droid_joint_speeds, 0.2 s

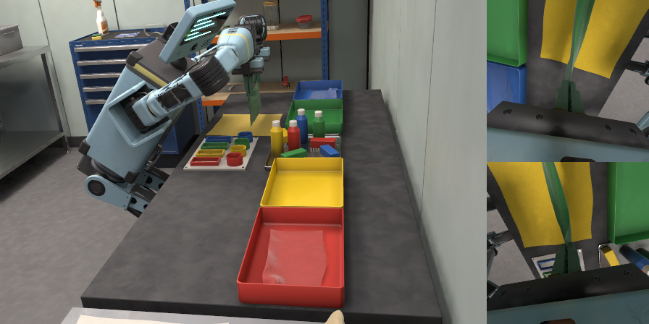R joints 155 26 -84 103 -63 101 -8, 447 -78 149, 1 0 -100, 100 -2 1, 3. L joints 151 31 -79 105 115 -106 -12, 451 119 149, 0 1 -100, -100 2 0, 3. Torso joints 225. Base. Camera 710 -1784 618, -16 90 -39, 99 14 -8

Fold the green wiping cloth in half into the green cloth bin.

[0.00, -0.02, 0.00, -0.01, 0.00, 0.00, 0.01, 0.95, 0.00, 0.02, 0.00, 0.01, 0.00, 0.00, 0.00, 0.96, 0.000, 0.000, -0.061, 0.00]
